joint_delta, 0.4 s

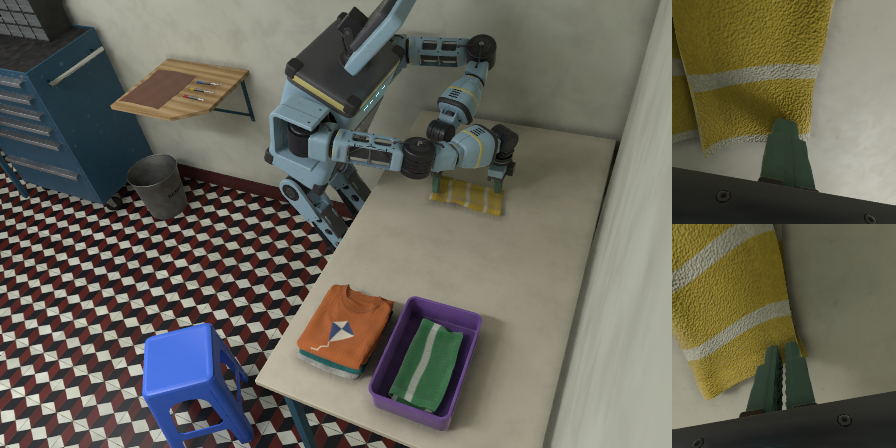R joints 104 -12 -97 47 -95 79 59, 547 94 812, 0 0 -100, -2 100 0, 5. L joints 118 20 -116 119 -105 54 104, 359 14 816, 0 -22 -98, 3 -98 22, 0. Torso joints 416. Base. Camera 926 -1304 2118, -43 56 -70, 86 50 -13

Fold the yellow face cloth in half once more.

R486485496462497489479495 L485485486487479488512500
